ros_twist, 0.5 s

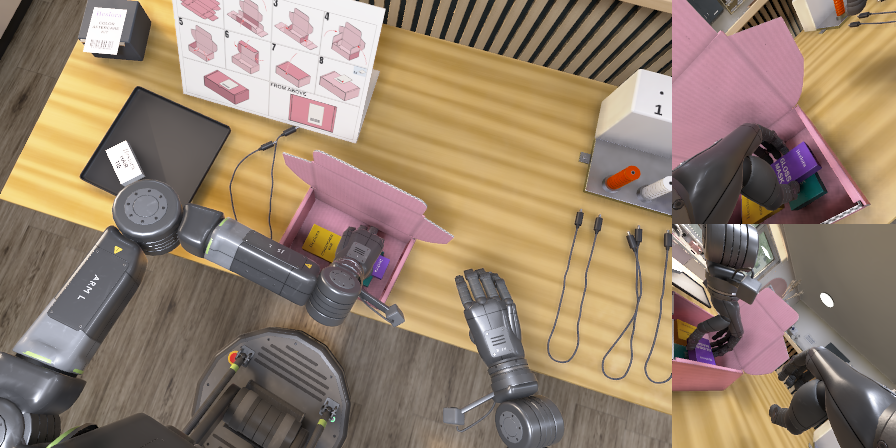R 499 -230 1023, 53 32 -78, 47 66 59, 36, tips 15 21 124, 21 72 126, 4 72 125, -12 73 122, -27 75 109. L 478 -47 918, 0 0 -100, -100 -5 0, 40, tips 16 -21 124, 21 -74 126, 4 -77 124, -13 -74 121, -28 -73 109. Base. Camera 333 -74 1823, 19 12 -97, 50 -86 -1

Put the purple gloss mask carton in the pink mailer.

right_twist: {linear: {x: 0.000, y: -0.001, z: 0.000}, angular: {x: 0.00, y: 0.00, z: 0.00}}
right_gripper: {position: 0.036}
right_thumb: {thumb_x: 0.000, thumb_y: 0.000, thumb_z: 0.000}
right_index: {index_x: 0.000, index_y: 0.000, index_z: 0.000}
right_middle: {middle_x: 0.000, middle_y: 0.000, middle_z: 0.000}
right_ring: {ring_x: 0.000, ring_y: 0.000, ring_z: 0.000}
right_little: {little_x: 0.000, little_y: 0.000, little_z: 0.000}
left_twist: {linear: {x: -0.001, y: -0.001, z: -0.009}, angular: {x: 0.00, y: 0.00, z: 0.00}}
left_gripper: {position: 0.026}
left_thumb: {thumb_x: 0.000, thumb_y: 0.000, thumb_z: 0.000}
left_index: {index_x: 0.000, index_y: 0.000, index_z: 0.000}
left_middle: {middle_x: 0.000, middle_y: 0.000, middle_z: 0.000}
left_ring: {ring_x: 0.000, ring_y: 0.000, ring_z: 0.000}
left_little: {little_x: 0.000, little_y: 0.000, little_z: 0.000}
cmd_vel: {linear: {x: 0.000, y: 0.000}, angular: {z: 0.000}}
